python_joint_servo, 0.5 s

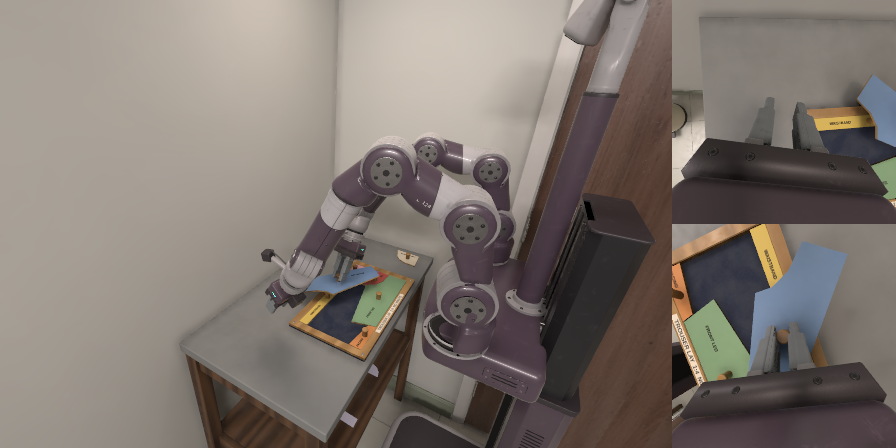R joints -13 16 52 79 52 33 68, 450 -5 73, 8 45 -89, 99 -17 0, 17. L joints 16 10 40 104 102 15 54, 491 251 120, 53 -11 -84, -21 -98 0, 27. Torso joints 728. Base. Camera 24 760 691, 45 -78 -44, -86 -51 3
right.servo_j([-0.219, 0.282, 0.903, 1.383, 0.899, 0.570, 1.191])
right.gripper.move(0.017)
left.servo_j([0.274, 0.167, 0.695, 1.811, 1.772, 0.263, 0.948])
left.gripper.move(0.027)
torso.move(0.728)
base.move(0.000, 0.000, 0.000)

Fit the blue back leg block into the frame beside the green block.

right.servo_j([-0.353, 0.435, 0.814, 1.247, 0.686, 0.817, 0.974])
right.gripper.move(0.000)
